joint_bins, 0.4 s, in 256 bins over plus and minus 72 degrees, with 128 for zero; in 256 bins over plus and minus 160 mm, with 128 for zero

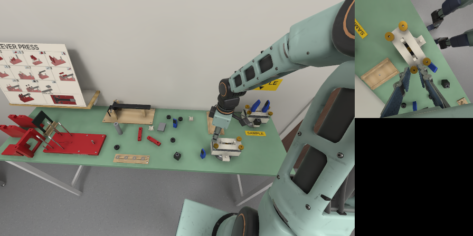R joints 8 25 26 123 -19 36 -53, 411 96 121, 0 -1 -100, -99 11 0, 25. Torso joints 430. Base. Camera -6 157 712, 61 18 -77, 29 -96 0

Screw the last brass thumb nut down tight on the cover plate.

149 134 153 128 109 133 52 46 128 128 128 128
